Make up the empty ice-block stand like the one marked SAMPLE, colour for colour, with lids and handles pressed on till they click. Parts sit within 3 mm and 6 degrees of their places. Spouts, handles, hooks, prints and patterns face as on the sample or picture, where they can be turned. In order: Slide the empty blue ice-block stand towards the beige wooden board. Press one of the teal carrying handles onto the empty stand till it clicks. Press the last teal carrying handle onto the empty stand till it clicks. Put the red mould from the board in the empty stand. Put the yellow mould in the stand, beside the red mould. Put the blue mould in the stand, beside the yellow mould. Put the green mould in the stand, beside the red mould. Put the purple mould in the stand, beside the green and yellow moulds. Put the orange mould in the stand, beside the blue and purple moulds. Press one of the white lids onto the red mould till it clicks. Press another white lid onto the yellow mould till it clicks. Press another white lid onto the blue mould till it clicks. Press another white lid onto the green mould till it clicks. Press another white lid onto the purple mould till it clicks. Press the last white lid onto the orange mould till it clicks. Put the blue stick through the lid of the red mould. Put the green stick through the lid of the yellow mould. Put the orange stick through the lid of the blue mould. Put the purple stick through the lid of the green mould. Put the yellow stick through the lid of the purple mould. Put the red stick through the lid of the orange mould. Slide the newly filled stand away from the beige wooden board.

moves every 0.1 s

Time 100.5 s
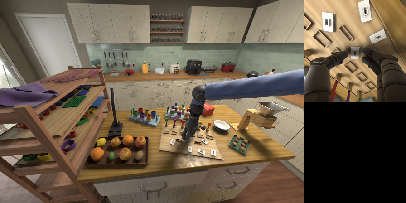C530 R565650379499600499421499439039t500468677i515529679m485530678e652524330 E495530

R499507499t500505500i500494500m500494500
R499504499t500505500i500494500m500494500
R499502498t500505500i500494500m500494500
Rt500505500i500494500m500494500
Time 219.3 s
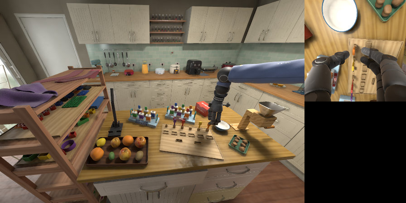C530 R610628401500600500483500401032t500472676i515526678m485526678e663511311 E495530

R498498499
hold
hold
hold
R500505501499501501500t500505500i500496500m500495500
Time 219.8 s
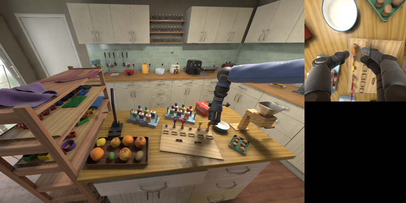C530 R609628401501600500483500401032t500472676i515526678m485526678e663511311 E495530

R500511503497502501500
R500514502i500496500m500495500e498514511
R499513500t500505500i500496500m500495500e503520507
R500511498500500500500t500505500i500496500m500495500e505518503
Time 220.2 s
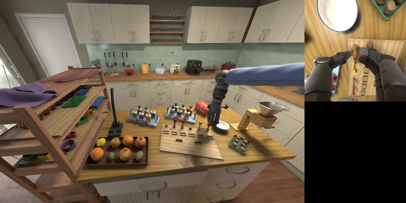C530 R610634402500600497481497402022t500477676i515522678m485521678e662516314 E495530

R500507498i500496500m500495500
Rt500505500i500496500m500495500
Rt500505500i500496500m500495500
R498498499i500496500m500495500
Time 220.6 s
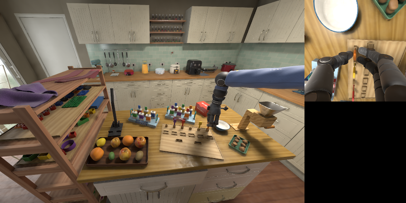C530 R610636402500600497481497402011t500483676i515517678m485515678e663518315 E495530

Rt500505500i500496500m500495500
Rt500505500i500496500m500495500
Rt500499500i500496500m500500499
R499498499t500501500i500500501m500498499
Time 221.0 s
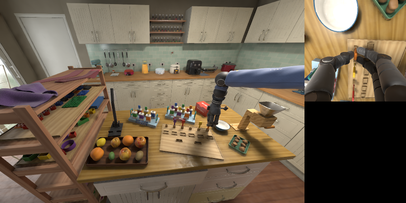C530 R610636402500600497481497402005t500486677i515514678m485513679e663518315 E495530

R499493499t500505498i500498499m500495498
R499484499t500510496i500496498m500492497
R498469499t500511495i500493497m500491497
R495457500m500491497
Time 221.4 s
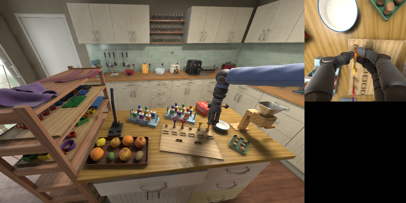C530 R610630402499600497481497402003t500487676i515514678m485512678e663516313 E495530

R482451505i500493497e487478505
R468452510500501500500e477473515
R453463515499502499500e469476525
R445476518499502499500e464481531
